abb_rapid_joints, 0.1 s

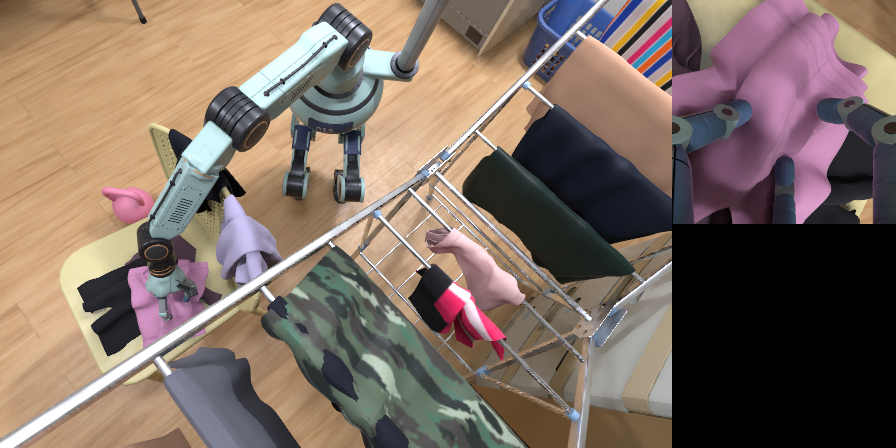R joints 36 65 54 42 32 -10, 630 -410 489, 46 -4 -89, 48 -83 28, 58, tips 0 -37 147, 33 18 147, -32 19 147. Torso joints 6. Camera 745 -54 1552, -34 8 -94, -4 99 10
MoveAbsJ [36.3,64.9,53.6,42.3,32.3,-9.5], vmax, fine, tool0;
g_MoveTo 58.3;
Set_thumb [0.0,-36.8,146.6];
Set_index [32.7,18.5,146.7];
Set_middle [-31.8,19.1,146.6];
Set_torso [6.1];

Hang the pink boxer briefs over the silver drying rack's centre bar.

MoveAbsJ [36.3,65.0,53.7,42.6,32.2,-9.8], vmax, fine, tool0;
g_MoveTo 49.5;
Set_thumb [0.0,-31.8,146.6];
Set_index [27.7,16.5,146.7];
Set_middle [-27.8,16.1,146.6];
